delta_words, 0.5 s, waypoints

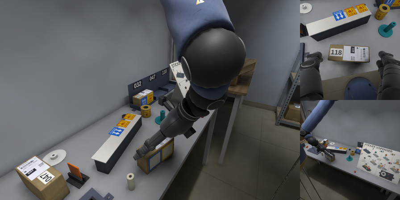R 26 351 389, -35 85 39, 74 -1 67, 152, tips 0 -95 175, 15 94 177, -15 94 176. Base. Camera 458, -1 45 89, 100 3 0

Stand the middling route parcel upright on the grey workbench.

R left 6 down 34 away 8 tipaway 0t500500500i500499499m500500500 B500500500
